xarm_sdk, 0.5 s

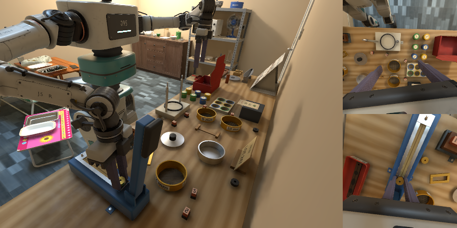R 415 -443 81, 6 -2 -100, -4 100 -2, 26. L 458 224 296, 0 0 -100, 0 100 0, 128. Base. Camera 662 -696 524, -30 80 -52, 92 38 5
right.set_servo_cartesian([414.7, -442.8, 80.7, -178.6, 3.6, -177.5])
right.set_gripper_position(174)
left.set_servo_cartesian([457.7, 224.1, 295.7, -180.0, 0.0, -180.0])
left.set_gripper_position(850)
base.move(0.0, 0.0, 0.0)

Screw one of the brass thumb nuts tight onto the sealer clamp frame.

right.set_servo_cartesian([415.3, -443.8, 81.3, -182.8, 2.5, -236.8])
right.set_gripper_position(104)
left.set_servo_cartesian([457.9, 223.9, 296.1, -180.0, 0.0, -180.0])
